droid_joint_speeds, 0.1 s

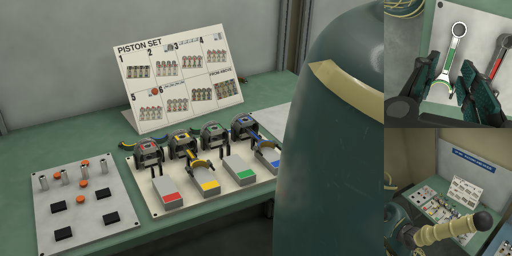R joints 153 46 -14 136 -89 -31 -24, 447 -431 58, 0 0 -100, 96 -26 0, 38. Torso joints 740. Base. Camera -108 410 675, 72 -46 -52, -56 -83 -5

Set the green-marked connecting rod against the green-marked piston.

[-0.28, 0.05, 0.13, -0.03, -0.41, -0.01, 0.43, 0.66, 0.000, 0.000, 0.000, 0.00]
